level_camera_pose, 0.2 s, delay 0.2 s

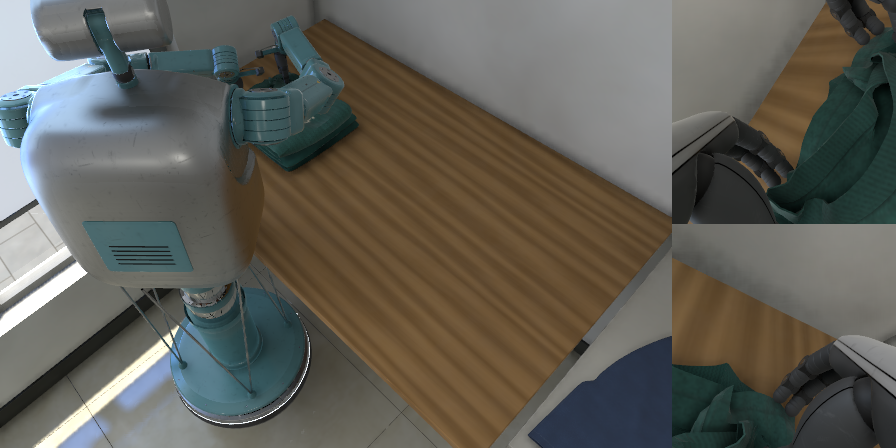R -220 1046 1360, 2 100 -9, -25 9 96, 43, tips 15 18 124, 21 77 125, 4 75 125. L -351 1047 1246, 3 100 -8, 33 -8 -94, 49, tips 15 -14 124, 21 -79 125, 4 -79 125. Base. Camera 1888, -4 80 59, 100 6 0
R445762590502600491475509596043t500500500i500500500m500500500 L412762562503600492533492406049t500500500i500500500m500500500 B500500500

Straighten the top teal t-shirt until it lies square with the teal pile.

R445762592502600493475507597041t500505499i500498499m500498499 L412762563502600494534494406053t500504500i500499500m500501501
